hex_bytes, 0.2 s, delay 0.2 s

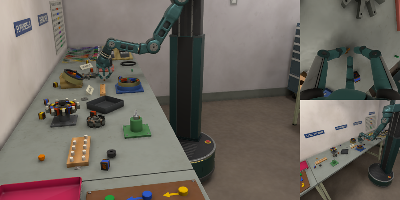R -320 504 1880, -7 91 42, 78 -21 59, 23, tips 0 -20 153, 17 10 153, -17 10 152. Base. Camera 1321, -1 34 94, 100 2 0

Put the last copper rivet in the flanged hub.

7E77F57EA7119947F9D86800800800800800800800800800800800800
